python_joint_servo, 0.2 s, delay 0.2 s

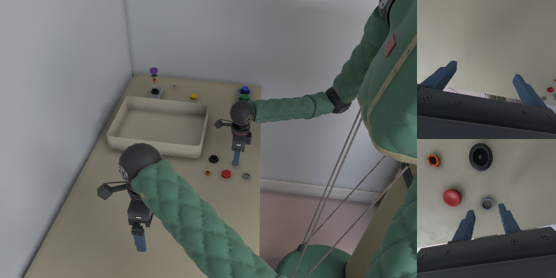R joints 0 24 -30 118 21 -104 37, 509 -155 845, 0 0 -100, 0 -100 0, 46. L joints 47 57 -54 108 68 -94 43, 716 369 1075, 0 0 -100, 0 -100 0, 110. Torso joints 916. Base. Camera 543 867 1803, 6 -75 -65, -99 -12 4
right.servo_j([0.001, 0.418, -0.515, 2.057, 0.373, -1.817, 0.652])
right.gripper.move(0.046)
left.servo_j([0.818, 0.995, -0.945, 1.881, 1.192, -1.646, 0.745])
left.gripper.move(0.110)
torso.move(0.916)
base.move(0.000, 0.000, 0.000)

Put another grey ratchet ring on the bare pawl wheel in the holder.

right.servo_j([-0.006, 0.419, -0.518, 2.033, 0.366, -1.788, 0.646])
